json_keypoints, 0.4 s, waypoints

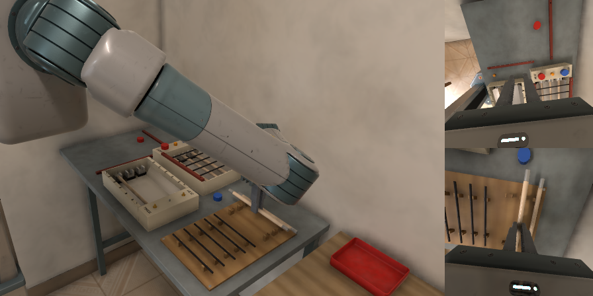R 598 -172 55, 0 0 -100, 100 0 0, 11. L 478 419 220, 0 0 -100, 100 1 0, 25. Base. Camera -103 -767 725, 60 66 -45, 76 -65 5
{"right": {"points": [597.8, -172.7, 174.7, 582.1, -172.4, 54.7, 613.2, -172.3, 54.7]}, "left": {"points": [477.4, 419.1, 340.2, 500.5, 418.7, 220.3, 455.2, 418.5, 220.1]}, "base": [0.0, 0.0, 0.000]}

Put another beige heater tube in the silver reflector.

{"right": {"points": [556.0, -96.8, 224.7, 541.8, -97.5, 104.7, 570.8, -97.7, 104.8]}, "left": {"points": [477.7, 419.6, 339.8, 500.7, 419.3, 219.8, 455.3, 419.0, 219.7]}, "base": [-0.4, 0.6, 0.000]}
